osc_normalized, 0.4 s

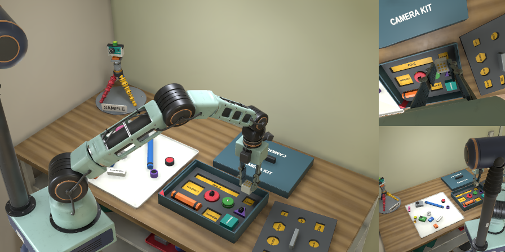R 618 -146 104, 0 1 -100, 25 -97 -1, 35. Base. Camera -359 -1008 1307, 51 62 -59, 77 -64 -1

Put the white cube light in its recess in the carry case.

[0.005, -0.027, -0.097, 0.010, 0.006, 0.002, 0.63, 0.000, 0.000, 0.000]
